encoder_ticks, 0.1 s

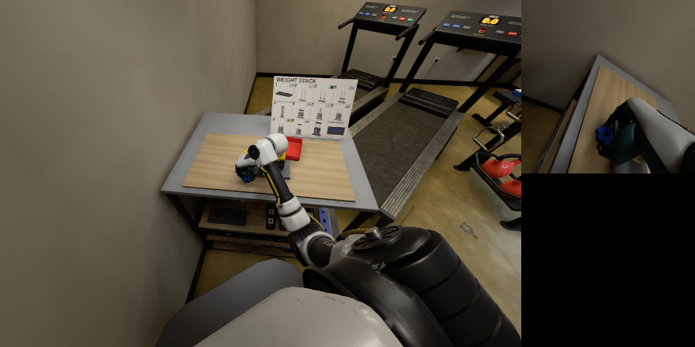R joints 19 10 107 33 -94 -30, 493 -206 937, 0 0 -100, 75 66 0, 16, tips 15 25 124, 15 68 125, 7 44 64, -10 42 58, -22 41 52. Torso joints 408. Base. Head -28 49. Camera 64 -40 1506, 57 -31 -76, -47 -88 0
2264,2161,3269,2427,974,1703,16,15,25,124,15,68,125,7,44,64,-10,42,58,-22,41,52,408,0,0,2048,1726,2609

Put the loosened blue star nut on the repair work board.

2240,2151,3245,2413,1014,1682,1,16,31,123,16,63,124,7,44,65,-10,42,58,-21,40,52,408,0,0,2048,1726,2609
